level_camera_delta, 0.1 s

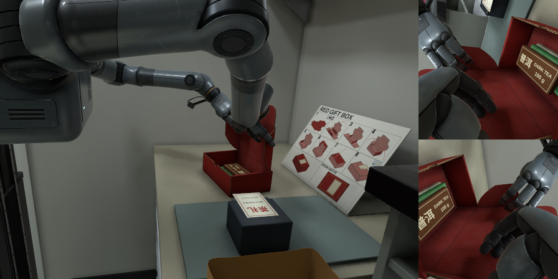R 187 230 843, 60 75 28, -41 -1 91, 48, tips 16 4 123, 25 65 125, 6 71 124, -17 99 120. L 115 233 1015, 62 75 23, -35 0 94, 64, tips 15 10 122, 25 -68 125, 6 -73 125, -17 -99 121. Base. Camera 1275, 1 27 96, 100 -5 0

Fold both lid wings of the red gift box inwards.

R495504499499503500495t502501500i500495500m500496500r500500501 L495504497500498500494t502499501i499505500m500505500r500500500 B500500500
